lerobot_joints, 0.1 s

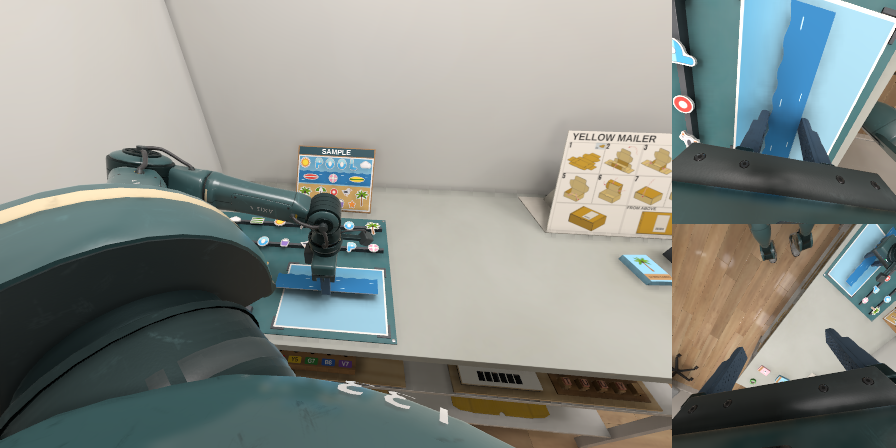R joints 152 16 -122 77 -32 99 -132, 408 -85 505, 0 0 -100, 0 100 0, 110. L joints 43 77 -68 123 -111 76 -3, 327 327 40, 0 -1 -100, -77 -64 1, 41. Torso joints 467. Base. Head 45 42. Camera 89 59 548, 52 52 -67, 71 -71 0
{"right_j1.pos": 152.0, "right_j2.pos": 15.5, "right_j3.pos": -122.0, "right_j4.pos": 76.5, "right_j5.pos": -32.0, "right_j6.pos": 98.6, "right_j7.pos": -132.2, "right_grip.pos": 100, "left_j1.pos": 43.0, "left_j2.pos": 76.7, "left_j3.pos": -67.7, "left_j4.pos": 122.8, "left_j5.pos": -111.2, "left_j6.pos": 75.8, "left_j7.pos": -3.3, "left_grip.pos": 38, "t1.pos": 467.2, "forward.pos": 0.0, "left.pos": 0.0, "turn_left.pos": 0.0, "pan.pos": 45.0, "tilt.pos": 42.1}

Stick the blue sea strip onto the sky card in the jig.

{"right_j1.pos": 152.0, "right_j2.pos": 15.6, "right_j3.pos": -122.0, "right_j4.pos": 76.7, "right_j5.pos": -32.0, "right_j6.pos": 98.5, "right_j7.pos": -132.1, "right_grip.pos": 100, "left_j1.pos": 44.4, "left_j2.pos": 72.9, "left_j3.pos": -68.8, "left_j4.pos": 120.2, "left_j5.pos": -112.4, "left_j6.pos": 76.7, "left_j7.pos": -2.7, "left_grip.pos": 35, "t1.pos": 467.9, "forward.pos": 0.0, "left.pos": 0.0, "turn_left.pos": 0.0, "pan.pos": 44.9, "tilt.pos": 42.1}
